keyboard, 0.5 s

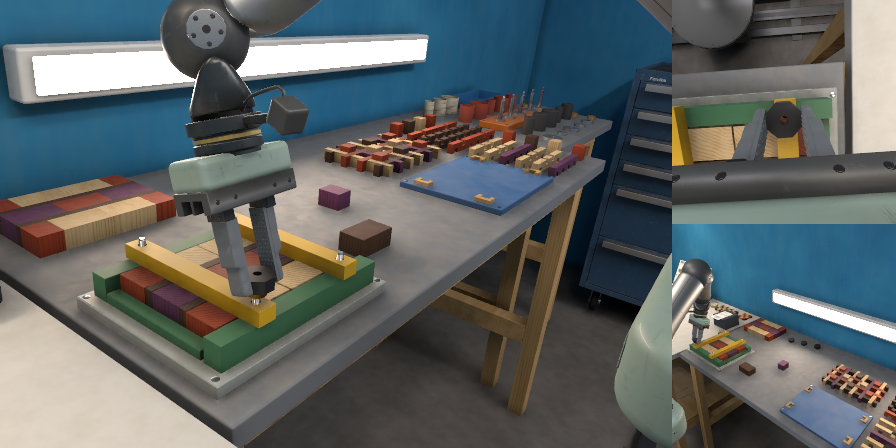R -58 260 488, 24 95 -19, -60 -1 -80, 32. Base. Camera 351, 3 38 92, 100 -7 0

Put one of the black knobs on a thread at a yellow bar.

> f4 w1 e19 x32
